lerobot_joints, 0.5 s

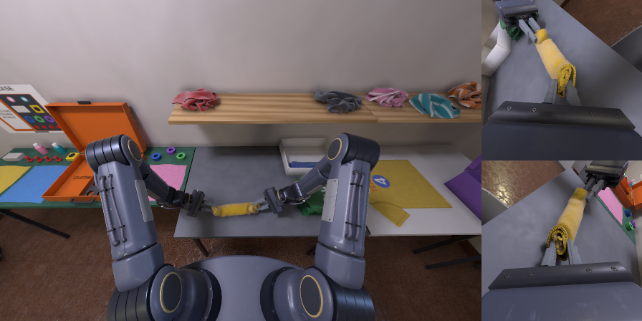R joints 5 57 -13 107 64 50 152, 410 -74 41, -4 81 -58, 68 45 58, 20. L joints 11 55 -18 109 64 54 147, 401 133 42, 4 -81 -58, -71 39 -59, 17. Torso joints 522. Base. Head 0 48. Camera 52 0 774, 67 0 -74, 0 -100 0
{"right_j1.pos": 5.2, "right_j2.pos": 57.4, "right_j3.pos": -12.7, "right_j4.pos": 107.2, "right_j5.pos": 63.5, "right_j6.pos": 50.0, "right_j7.pos": 151.8, "right_grip.pos": 18, "left_j1.pos": 10.9, "left_j2.pos": 54.6, "left_j3.pos": -17.6, "left_j4.pos": 109.4, "left_j5.pos": 63.8, "left_j6.pos": 54.0, "left_j7.pos": 147.3, "left_grip.pos": 15, "t1.pos": 521.7, "forward.pos": 0.0, "left.pos": 0.0, "turn_left.pos": 0.0, "pan.pos": 0.1, "tilt.pos": 47.9}

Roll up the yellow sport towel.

{"right_j1.pos": 4.3, "right_j2.pos": 57.5, "right_j3.pos": -13.6, "right_j4.pos": 106.8, "right_j5.pos": 63.6, "right_j6.pos": 50.4, "right_j7.pos": 156.1, "right_grip.pos": 17, "left_j1.pos": 10.2, "left_j2.pos": 54.7, "left_j3.pos": -18.2, "left_j4.pos": 109.1, "left_j5.pos": 64.0, "left_j6.pos": 54.4, "left_j7.pos": 151.5, "left_grip.pos": 14, "t1.pos": 521.7, "forward.pos": 0.0, "left.pos": 0.2, "turn_left.pos": 0.0, "pan.pos": 0.3, "tilt.pos": 47.9}
